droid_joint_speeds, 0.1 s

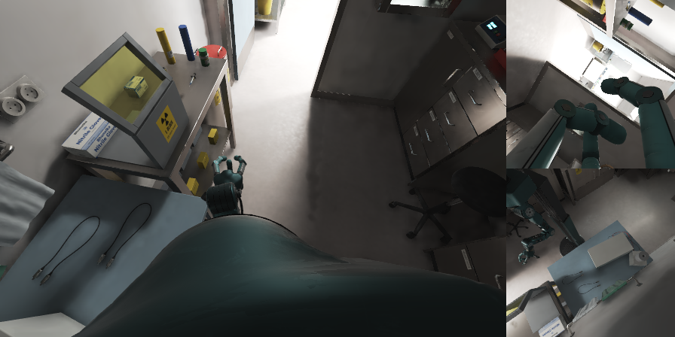R joints -5 -7 143 -9 -106 11, 472 -18 226, 93 -18 -33, 32 -6 94, 35, tips 0 30 107, 20 12 153, -21 12 153. Torso joints 713. Base. Camera 96 -15 793, 50 -11 -86, -22 -98 0

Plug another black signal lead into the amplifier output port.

[0.00, 0.00, 0.00, 0.00, 0.00, 0.00, 0.77, 0.000, 0.000, 0.000, 0.000, 0.000, 0.000, 0.000, 0.000, 0.000, 0.000, 0.000, 0.000, 0.61]
